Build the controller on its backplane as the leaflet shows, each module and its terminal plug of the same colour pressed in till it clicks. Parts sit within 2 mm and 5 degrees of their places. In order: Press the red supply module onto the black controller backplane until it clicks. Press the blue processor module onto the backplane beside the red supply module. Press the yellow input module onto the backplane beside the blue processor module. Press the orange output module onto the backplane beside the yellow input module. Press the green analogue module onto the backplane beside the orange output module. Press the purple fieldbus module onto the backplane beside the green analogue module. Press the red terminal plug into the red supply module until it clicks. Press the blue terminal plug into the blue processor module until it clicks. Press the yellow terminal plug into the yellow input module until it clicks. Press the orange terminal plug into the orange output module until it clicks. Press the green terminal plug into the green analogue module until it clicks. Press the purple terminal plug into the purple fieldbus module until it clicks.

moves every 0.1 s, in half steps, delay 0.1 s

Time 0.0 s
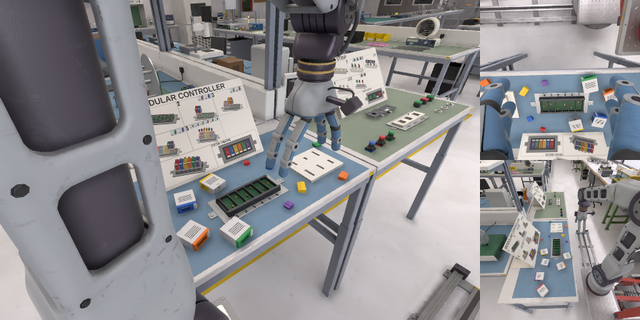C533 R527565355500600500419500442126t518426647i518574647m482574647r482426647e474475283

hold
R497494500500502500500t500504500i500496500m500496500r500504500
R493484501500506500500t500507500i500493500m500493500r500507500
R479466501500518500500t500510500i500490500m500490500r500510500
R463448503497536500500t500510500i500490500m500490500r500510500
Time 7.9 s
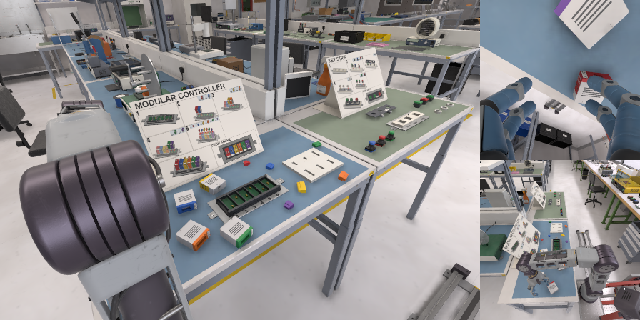C533 R408611357494597475597500476072t518456647i518544646m482544646r482456646e463541295

R544500465500514500500
R551498458500518500500
R549498459500518500500
R537500469500512500500
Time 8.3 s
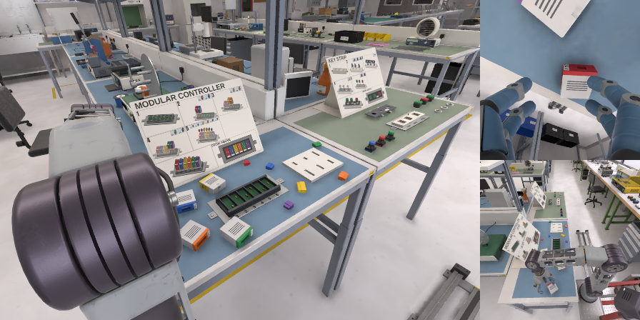C533 R416611350491597476594500465072t518456647i518544646m482544646r482456646e470540284

R524502482500508500500
R511502492
hold
hold
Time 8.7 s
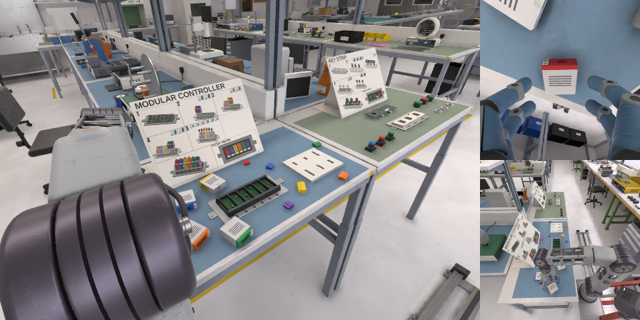C533 R421611347489597476592501461072t518456647i518544646m482544646r482456646e472540280

hold
R500510500
R500520500
R499534501501498499500
R499542501
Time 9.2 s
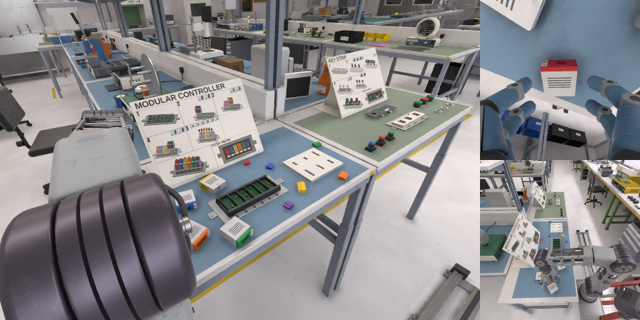C533 R421614347490597476592500461072t518456647i518544646m482544646r482456646e472540281

R499544501
R500538500
R500526500
R500516500
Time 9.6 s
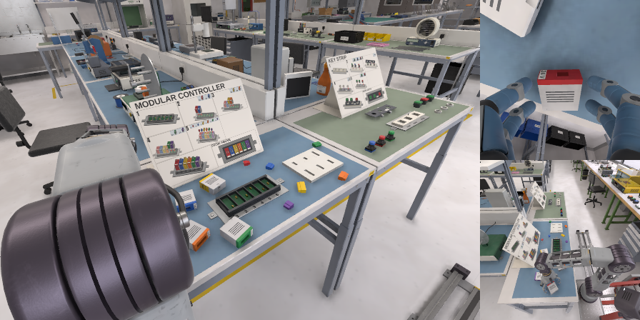C533 R421622347490597477592500462072t518456647i518544646m482544646r482456646e471540283

R500508500
hold
hold
Rt500502500i500498500m500498500r500502500
Rt500505500i500495500m500495500r500505500
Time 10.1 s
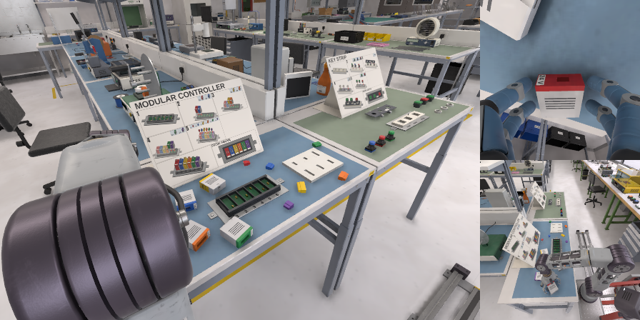C533 R421623347490597477592500462071t518457647i518543646m482543646r482457646e471540283

Rt500509500i500491500m500491500r500509500
Rt500510500i500489500m500489500r500510500
Rt500508499i500487499m500487499r500513499
Rt500501500i500500501m500499500r500501500
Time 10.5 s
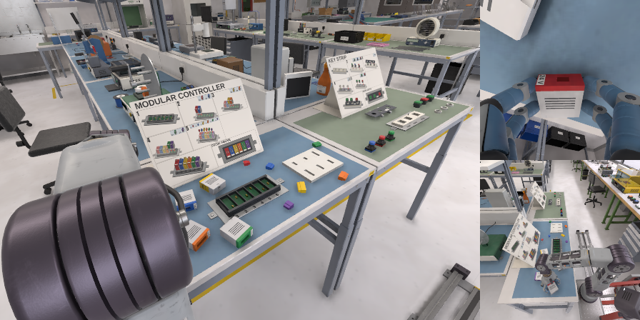C533 R421623347490597477592500462053t518466646i518535647m482535646r482466646e471540283

Rt500513497i500482496m500483496r500518496
Rt500527492i500464488m500464488r500537488
R500498500t500537486i500450476m500450477r500550477
R497488497499496501500t500535487i500452478m500452479r500548479
R494476492497488506500t500532488i500455481m500455481r500544481
R483458480496472516500t500529490i500458484m500459484r500541484
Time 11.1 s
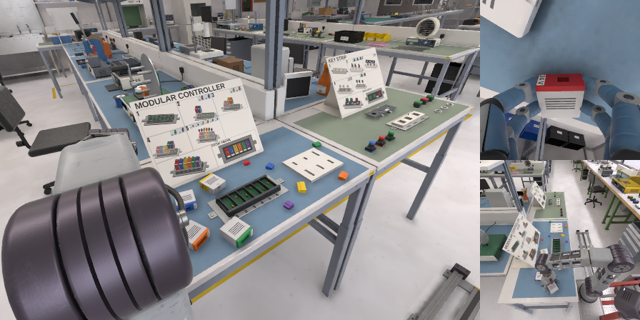C533 R420621346490596476594501465051t518467646i518534646m482534646r482467646e471540282

R473444467494456528500t500527491i500461485m500461485r500538485
R460442455493440541500t500526492i500462487m500462487r500537487
R455454446493430550500t500525492i500463487m500463487r500536487
R456474448496434549500
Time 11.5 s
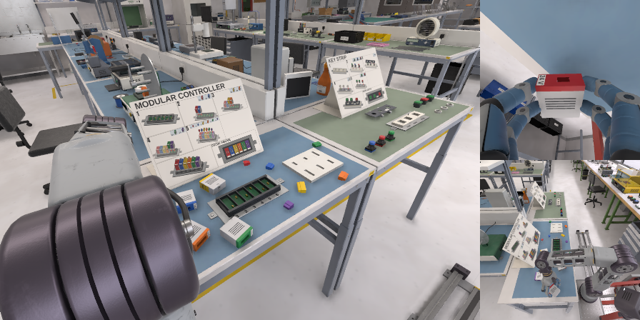C533 R413610337477591465597525503052t518467646i518534646m482534646r482467646e473540279

R463490458499444544500
R475498472499462533500
R484500482499478521500
R493500490500490511500
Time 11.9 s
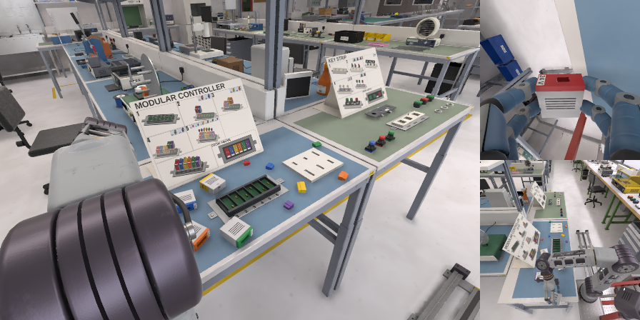C533 R407609330468584456583547530052t518467646i518534646m482534646r482467646e474540279

hold
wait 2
B500498500
B500493500
B500484500
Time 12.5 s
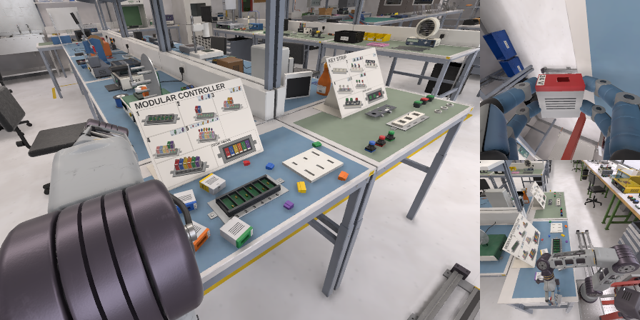C533 R407609330467583456582549531052t518467646i518534646m482534646r482467646e475540279

B500475500
B500466500
B500458500
B500451500
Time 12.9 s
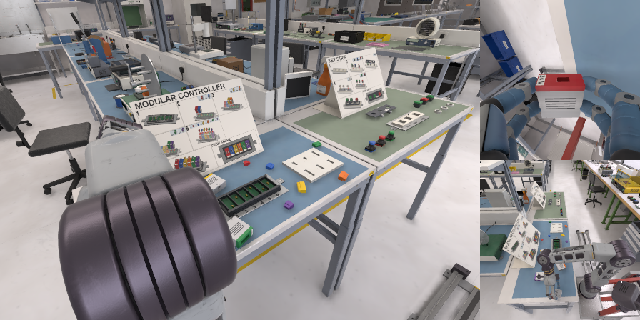C533 R416609336467583456582549531052t518467646i518534646m482534646r482467646e485540286

B500444501
B500439501
B500434500
B500431500
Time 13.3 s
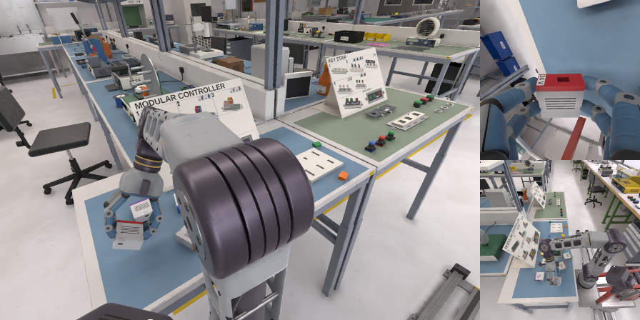C533 R437609352467583456582549531052t518467646i518534646m482534646r482467646e505540300

B500428500
B500426501
B500425501
B500426501
